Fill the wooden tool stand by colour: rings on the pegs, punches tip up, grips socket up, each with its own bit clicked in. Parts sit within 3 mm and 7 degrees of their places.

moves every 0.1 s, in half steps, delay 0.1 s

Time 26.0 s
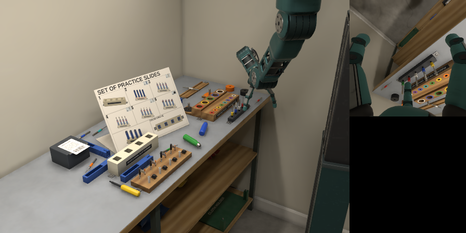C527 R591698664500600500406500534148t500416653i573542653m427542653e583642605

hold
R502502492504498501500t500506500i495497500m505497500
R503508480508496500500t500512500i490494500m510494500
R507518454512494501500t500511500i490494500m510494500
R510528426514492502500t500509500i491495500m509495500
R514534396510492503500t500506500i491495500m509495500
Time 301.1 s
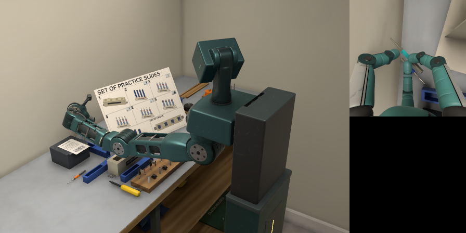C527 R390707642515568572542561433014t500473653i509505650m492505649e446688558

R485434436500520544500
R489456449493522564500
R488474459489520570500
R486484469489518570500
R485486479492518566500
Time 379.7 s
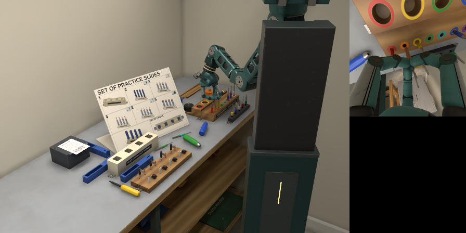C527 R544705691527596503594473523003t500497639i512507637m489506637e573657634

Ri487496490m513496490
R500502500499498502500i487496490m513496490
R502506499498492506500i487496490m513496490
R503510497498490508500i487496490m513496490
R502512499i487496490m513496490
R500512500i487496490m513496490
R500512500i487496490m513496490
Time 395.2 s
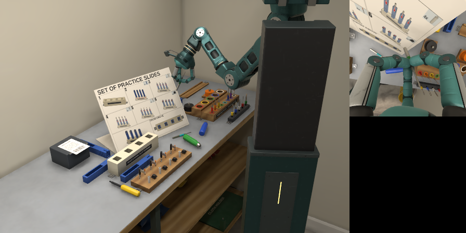C527 R502675678482597518576502565002t500497639i511507638m489506638e560653633

R596540574496534476500i488495491m512495491
R599544569496536476500i488495491m512495491
R601546563496536476500i488495490m513495490
R602550557494536478500i488495490m513495490
R604554552494538478500i487495490m513495490
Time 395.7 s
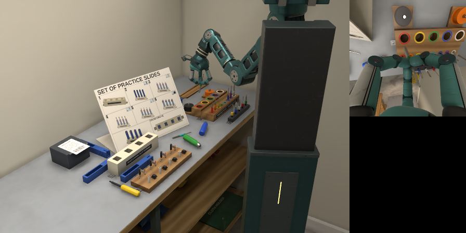C527 R528686696508598515591486539002t500497639i511507638m489506638e567652639

R602562545495538480500i487495490m513495490
R596568537495536480500i487495490m513495490
R574566525496528486500i487495490m513495490
R548556513496520491500t500506496i487495490m513495490
R524536504499512496500i487495490m513495490
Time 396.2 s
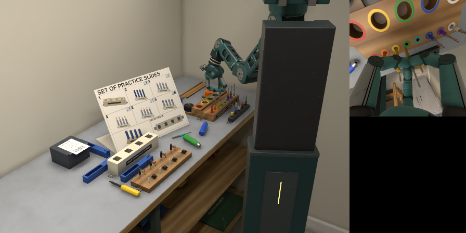C527 R552702705526596504596473512002t500497639i511507638m489506638e575652643

Ri487495490m513495490
Ri487496490m513495490
Ri487496490m513495490
Ri487496490m513495490
Ri487496490m513495490
R499502502i487496490m513495490
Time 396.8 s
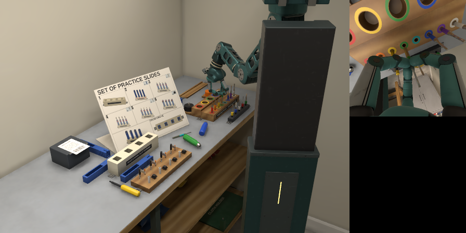C527 R554705705528596503596472508002t500497639i511507638m489506638e576652642

R499504502498500501500i487496490m513495490
R499508502i487496490m513495490
R499510502499500502500i487496490m513495490
R500512500i487496489m513495489
R500512500i487496489m514495489
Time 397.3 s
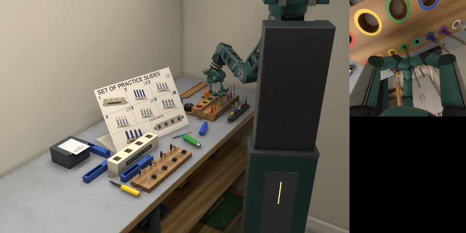C527 R554707705527596502596473508002t500497639i511507638m489506638e576652643

R500512500i487496489m514495489
R500512500t500505497i487496490m514496490
R500510500i487496490m514496489
R500512500i487496490m514496489
R500512500i487496490m514496489
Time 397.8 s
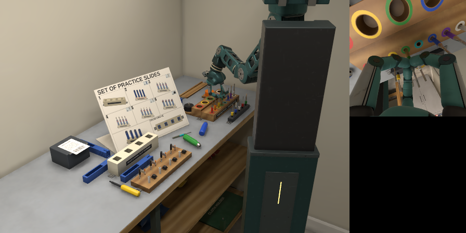C527 R554710705527596503596473508002t500497639i511507637m489506638e576652643

R500512500i486496490m514496489
R500510500i486496490m514496489
R500512500i486496490m514496489
R501512498i486496490m514496489
R500512500i486496490m514496489
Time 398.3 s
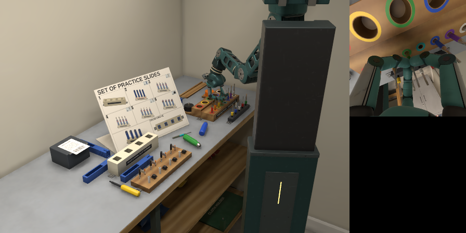C527 R554713705527596502596473508002t500497639i511507637m489506638e576652643

R500512500i486496490m514496489
R500510500i486496490m514496489
R500506500i486496490m514496489
Ri486496490m514496489
R500500500i486496490m514496489
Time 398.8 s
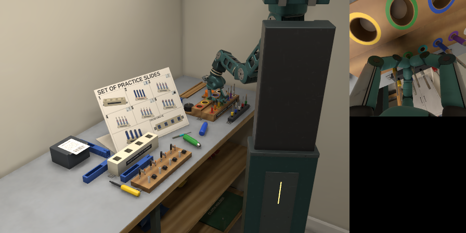C527 R554716705527596503596473509002t500497639i511507637m489506638e576652643

Ri486496490m514496489
Rt500504498i489497492m511496492
Rt500502499i495499497m505499497
Rt500499500i501500500m499500500
Ri501501500m499501500
Rt500498500i502501500m498501500
Rt500497500i502501500m498501500
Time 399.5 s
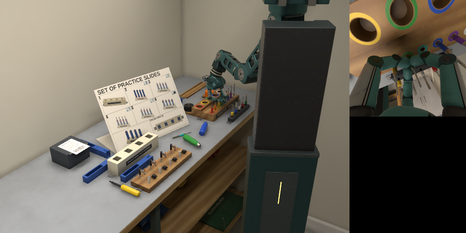C527 R554716705527596503596473508004t500497639i512507638m488507638e576652643

Rt500494500i504503500m496503500
Rt500486498i508505499m492505499
Ri506503499m494503499
Ri502501499m498501499
Rt500498499i498499500m502499500
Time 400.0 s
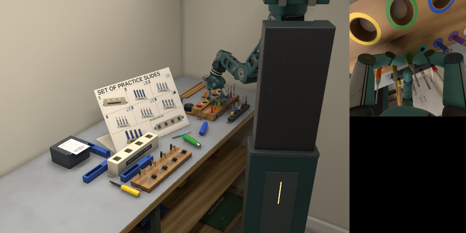C527 R554716705527596503596473508020t500486638i518510637m482510637e576652643

Ri497498500m503498500
hold
Ri498499500
hold
Rt500499500i501500500m499500500
R500490500
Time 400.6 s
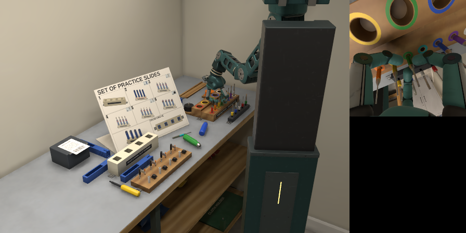C527 R554716705527596503596473508020t500482637i516509637m484509637e576652643

R500476500
R500460500
R500448500
R500436500
R499430498500498500500
